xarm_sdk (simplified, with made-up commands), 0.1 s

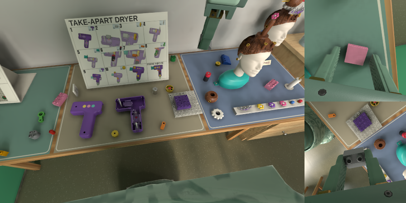R 437 -181 352, 0 0 -100, 91 -41 0, 31. L 382 636 16, 0 0 -100, -88 47 0, 50. Base. Head -9 57. Camera 157 -10 545, 53 -8 -84, -15 -99 0
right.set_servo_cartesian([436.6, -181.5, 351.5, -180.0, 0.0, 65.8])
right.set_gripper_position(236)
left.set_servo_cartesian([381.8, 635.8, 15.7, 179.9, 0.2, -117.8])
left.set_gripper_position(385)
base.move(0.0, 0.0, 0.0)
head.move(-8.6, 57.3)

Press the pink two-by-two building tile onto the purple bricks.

right.set_gripper_position(0)
left.set_servo_cartesian([381.9, 635.1, 16.1, 179.9, 0.2, -117.8])
left.set_gripper_position(76)
base.move(-0.1, 0.1, 0.0)
